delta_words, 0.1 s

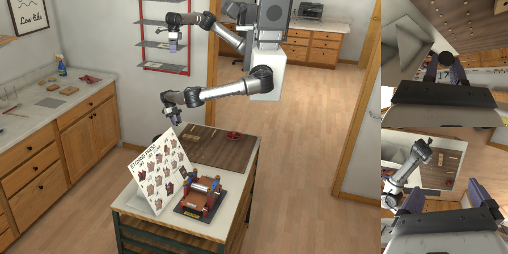R -95 572 1935, 0 100 0, 5 0 100, 94. L -75 992 1759, 36 82 -45, 85 -8 52, 28. Base. Camera 1195, 0 50 86, 100 -1 0

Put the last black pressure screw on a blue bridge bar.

R right 0 L right 13 near 8 tipaway 2 cw 1 close 28 B500500500
